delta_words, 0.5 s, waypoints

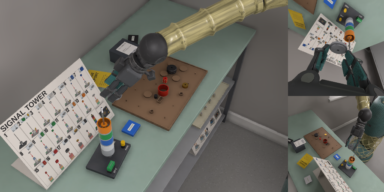R -110 775 743, -59 80 9, -16 -1 -99, 49. Base. Camera 1122, 0 74 68, 100 0 0

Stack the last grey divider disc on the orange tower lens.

R left 35 up 35 near 37 cw 20 close 10 B500500500
